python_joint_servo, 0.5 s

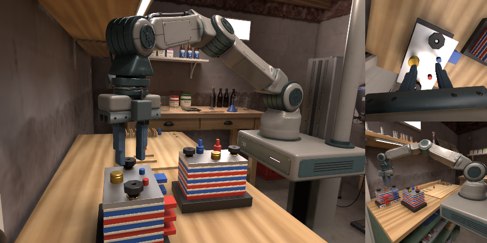R joints -9 58 41 58 -36 75 106, 652 307 1031, 0 0 -100, -87 -48 0, 36. Torso joints 590. Base. Camera 680 756 1180, -28 -95 -17, -96 27 4
arm.servo_j([-0.162, 1.015, 0.720, 1.011, -0.623, 1.303, 1.845])
arm.gripper.move(0.036)
torso.move(0.590)
base.move(0.000, 0.000, 0.000)

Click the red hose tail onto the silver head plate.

arm.servo_j([0.126, 0.721, 0.727, 1.583, -0.530, 1.040, 2.194])
